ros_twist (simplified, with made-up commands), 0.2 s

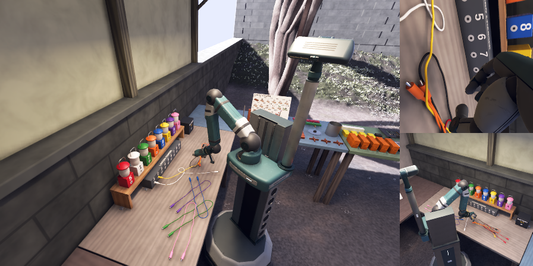R 112 -406 836, -38 -45 -81, 72 -69 5, 11, tips 17 29 106, 18 65 108, 7 44 74. Base. Camera 815 560 1752, -51 -70 -51, -82 58 2

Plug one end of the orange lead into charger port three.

twist: {linear: {x: -0.051, y: 0.004, z: -0.095}, angular: {x: -0.16, y: 0.39, z: 0.22}}
gripper: {position: 0.011}
thumb: {thumb_x: 0.000, thumb_y: 0.000, thumb_z: 0.000}
index: {index_x: 0.000, index_y: 0.000, index_z: 0.000}
middle: {middle_x: 0.000, middle_y: 0.000, middle_z: 0.000}
cmd_vel: {linear: {x: 0.000, y: 0.000}, angular: {z: 0.00}}
